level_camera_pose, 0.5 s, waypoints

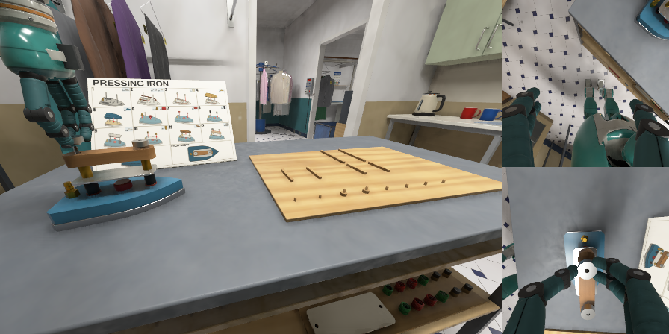R -307 62 283, -4 100 2, -37 -3 93, 19, tips 0 -18 144, 12 18 146, -12 18 146. L -277 -94 -71, 1 100 0, 62 0 78, 126, tips 0 75 145, 12 -74 147, -12 -74 147. Base. Head -52 23. Camera 213, 0 39 92, 100 0 0
R423516321496600502463497593019t500500500i500500500m500500500 L431477232501600500562500578126t500500500i500500500m500500500 B500500500 E500500

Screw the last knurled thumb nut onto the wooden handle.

R423518321496600502463497593004t500509497i500494498m500493498 L431476232 E501500
